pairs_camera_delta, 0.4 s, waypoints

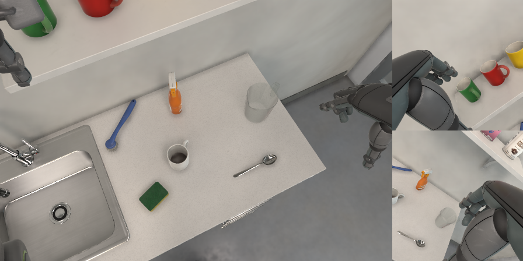R 298 4 574, 0 39 92, -44 -83 35, 98, tips 18 -13 147, 21 124 148, 6 83 139, -16 93 142, -32 104 129. L -217 -127 324, -10 8 99, 31 95 -4, 114, tips 18 13 147, 25 -124 148, 5 -124 149, -15 -125 145, -33 -123 122. Camera 1110, 0 -39 -92

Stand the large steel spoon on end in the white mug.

R: position x=+0 y=+0 z=-1 rotation rx=+0.1 ry=+0.0 rz=+0.0 grip=-18 thumb thumb_x=+0 thumb_y=+0 thumb_z=+0 index index_x=-3 index_y=+0 index_z=-1 middle middle_x=+1 middle_y=-31 middle_z=-44 ring ring_x=+3 ring_y=-46 ring_z=-63 little little_x=+7 little_y=-58 little_z=-57 | L: position x=+0 y=+0 z=-1 middle middle_x=+0 middle_y=+0 middle_z=+0
